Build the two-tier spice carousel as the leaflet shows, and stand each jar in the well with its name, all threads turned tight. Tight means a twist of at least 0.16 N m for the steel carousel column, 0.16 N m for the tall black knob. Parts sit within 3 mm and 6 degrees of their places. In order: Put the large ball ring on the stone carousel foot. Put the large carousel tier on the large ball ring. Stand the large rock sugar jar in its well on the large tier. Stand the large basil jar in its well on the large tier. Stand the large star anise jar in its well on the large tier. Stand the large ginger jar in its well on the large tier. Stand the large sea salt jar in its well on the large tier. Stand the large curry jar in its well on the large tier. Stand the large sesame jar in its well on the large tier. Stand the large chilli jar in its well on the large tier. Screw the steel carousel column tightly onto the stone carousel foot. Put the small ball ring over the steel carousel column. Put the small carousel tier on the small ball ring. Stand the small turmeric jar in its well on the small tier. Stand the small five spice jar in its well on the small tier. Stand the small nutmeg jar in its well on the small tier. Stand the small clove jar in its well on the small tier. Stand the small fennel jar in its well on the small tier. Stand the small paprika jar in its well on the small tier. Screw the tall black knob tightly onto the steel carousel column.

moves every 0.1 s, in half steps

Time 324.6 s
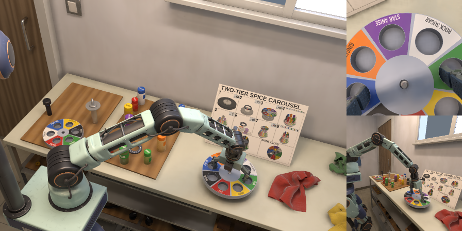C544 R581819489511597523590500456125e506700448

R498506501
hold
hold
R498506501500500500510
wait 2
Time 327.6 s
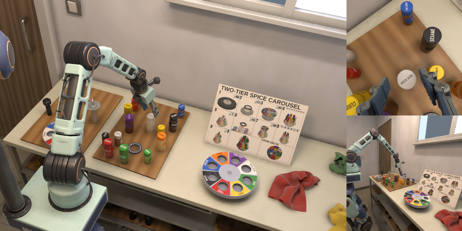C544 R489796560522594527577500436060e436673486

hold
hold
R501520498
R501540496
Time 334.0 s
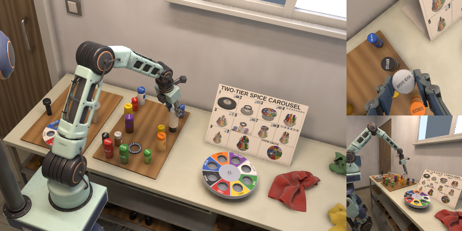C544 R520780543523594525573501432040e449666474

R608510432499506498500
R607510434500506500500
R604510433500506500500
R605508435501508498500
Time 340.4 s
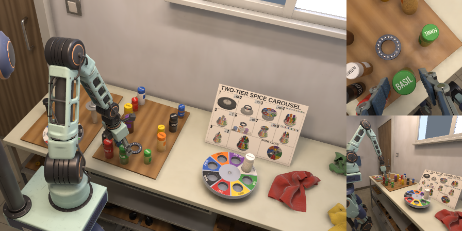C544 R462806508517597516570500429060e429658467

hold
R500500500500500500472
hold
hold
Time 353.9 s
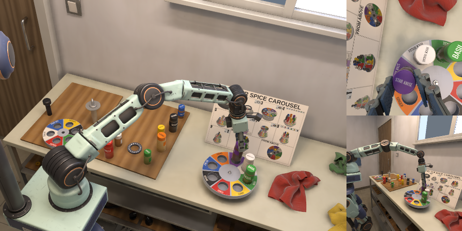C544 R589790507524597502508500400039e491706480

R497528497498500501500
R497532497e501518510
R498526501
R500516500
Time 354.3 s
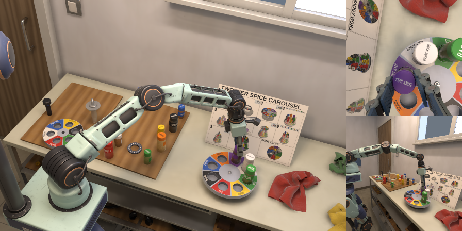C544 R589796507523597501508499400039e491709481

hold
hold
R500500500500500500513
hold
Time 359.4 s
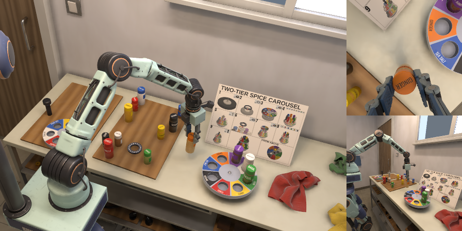C544 R541793518508599507562500422039e462680484

R617470465499502498500
R619470464
R613472466501502498500
R605478468
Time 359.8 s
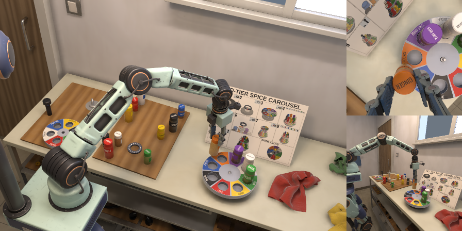C544 R567786510508599506561500421039e479689480

R571504479
R537530490
R512526499
hold
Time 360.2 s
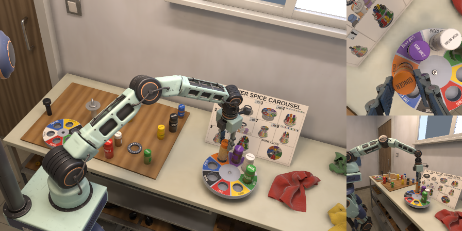C544 R574791508509599507561500421039e488697477

hold
hold
hold
R499514498
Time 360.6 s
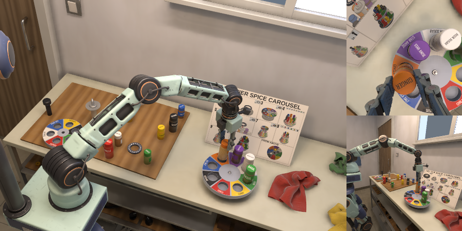C544 R574790508509599507561500421039e487696477

R499528498
R502534499
R502526499e504516507
R500516500e500512508
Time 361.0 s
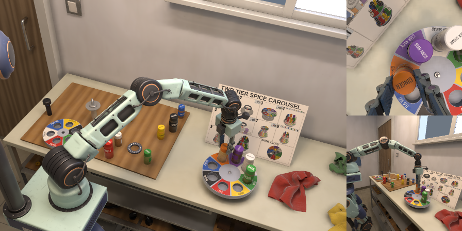C544 R574797508509599507561500421039e488700478

hold
hold
R498502501501500502513
hold
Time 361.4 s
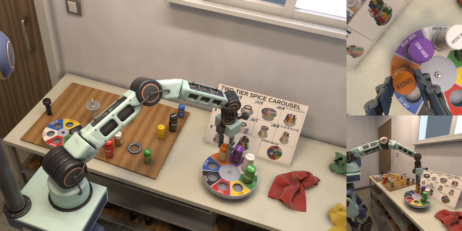C544 R574797508509599507561500421042e488700479

hold
hold
R500494500
R500474500
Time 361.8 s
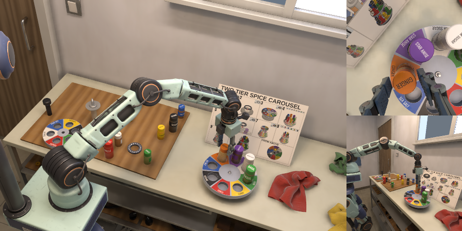C544 R574797508508599507561500421053e488700479

R497450505500500500507
R476436525501498498500
R453440548501494498500
R434466569503490497500
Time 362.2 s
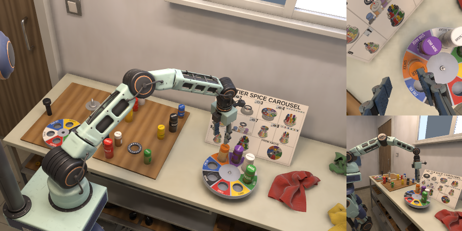C544 R569785514510599508563501422053e482692479

R424496580503488497500
R421512585503486497500
R419512586503486497500
R419510586506488498500e448490528
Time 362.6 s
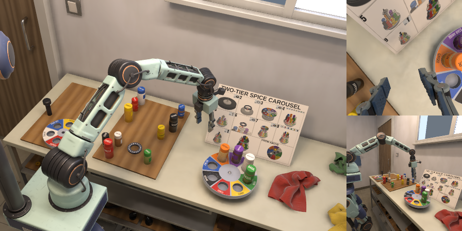C544 R549786534511599513571501429060e470687485

R417510586506488498500
R421512583503488497500
R419512586505486497500
R419512586505486497500
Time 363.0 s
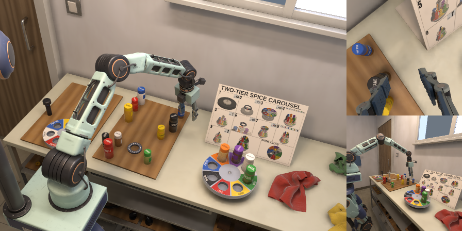C544 R531788553512598518577502437060e459686491

R417512586505488497500
R421512583505488497500
R419512586505486497500
R419510586505488497500
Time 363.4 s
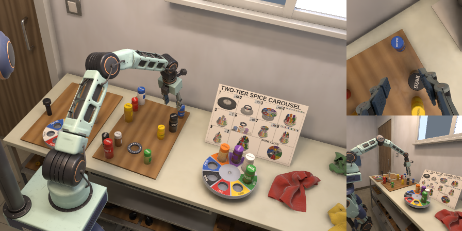C544 R515791569513597522583502444060e450688496

R419510586505488497500e460524527
R419512586506486498500e460530529
R417512586506486498500e464534528
R417512586505488497500
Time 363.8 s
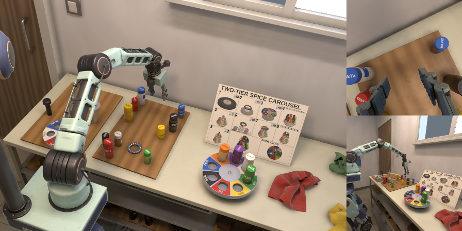C544 R495793590512596527588502453060e442694502

R419512586505488497500
R421510585505488497500
R425510578505488497500
R440508561505490497500
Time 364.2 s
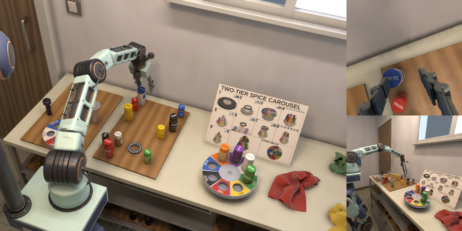C544 R478796607513594530592500461060e436705508

R461506541504492499500
R481502522
hold
hold
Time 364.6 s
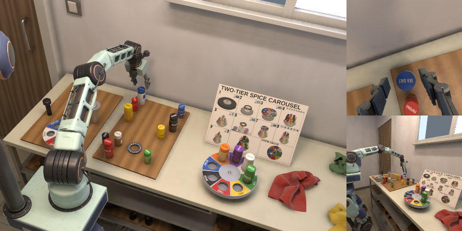C544 R474796611512594532593501463060e435710509

R499518498502500499500
R497540497
R498548499
R500540500
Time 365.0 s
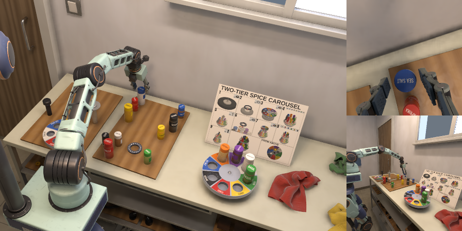C544 R474804611512594532593500463060e434712510

R502522499
hold
hold
R500500500500500500473
hold
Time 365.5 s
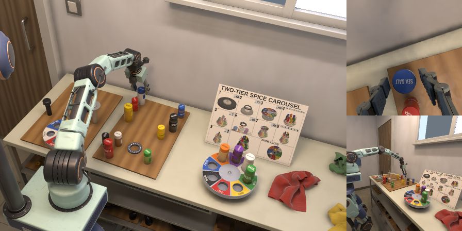C544 R474806611512594532593501463059e434713510

hold
hold
hold
hold
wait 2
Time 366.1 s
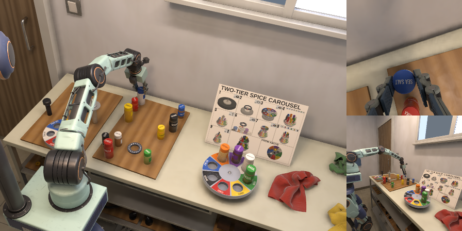C544 R474806611512594533593500463040e434713510

R498474499
R499442498
R505406495
R513392486
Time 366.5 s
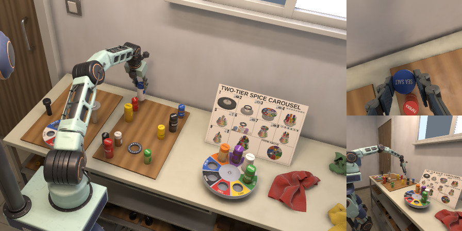C544 R474794610512594533593500463040e434706508

R531400461500502500500
R549422435500506500500e498420461
R565454417500508500500e503424458
R571482409498508501500e512436460
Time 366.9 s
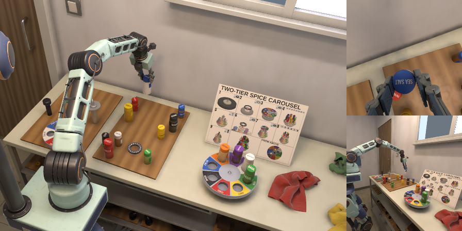C544 R484777598513593533592501460040e434690500

R577496401498508501500
R573498402498508501500
R573498402498508501500
R574498404498508501500
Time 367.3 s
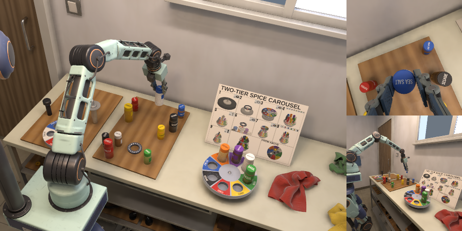C544 R501777576515594532589501455040e440678490

R575498401498508501500
R573496402498506501500
R571496402498506499500
R573496402499508498500e528480466
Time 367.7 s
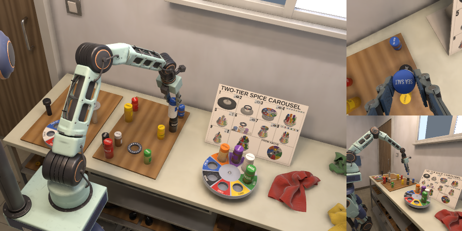C544 R517776555517594530587501450040e447670481

R575498401500508500500e531484467
R574498404498508501500
R576498403498508501500
R574498404500508500500
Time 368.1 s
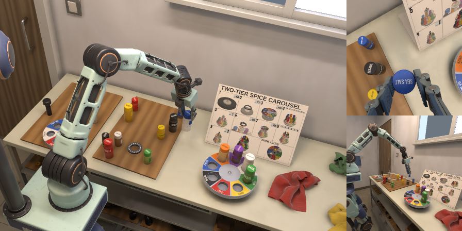C544 R534776534518594529584501445040e455667474

R575496400500508500500
R573496402500508500500
R575500401498508499500
R572506404498508499500
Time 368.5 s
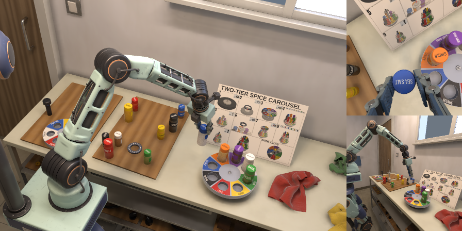C544 R551776512520594528580501440040e465667466

R563532417500508500500
R550558433e552528492
R529566461499502498500
R509554487
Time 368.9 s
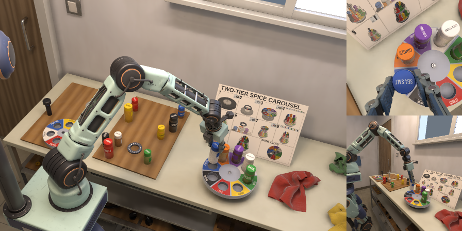C544 R561785498521594528578501438040e475672464

R499530498
hold
hold
hold
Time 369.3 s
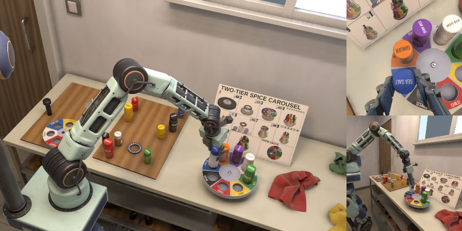C544 R562790497522594527578500437040e477673464

hold
hold
R500512500
R500526500
R500532500
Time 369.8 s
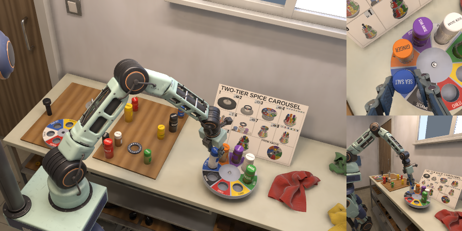C544 R562792497522594527578500437040e478675464

R500526500
R499516498
hold
hold
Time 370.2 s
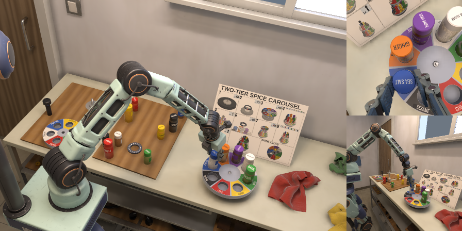C544 R562797497522594527578500437040e480676464

hold
R500502500500500500513
hold
R500500500
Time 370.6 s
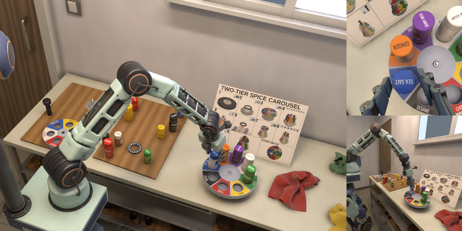C544 R562797497522594527578500437053e480676464

hold
R500486500
R499462502
R485442512499498502507
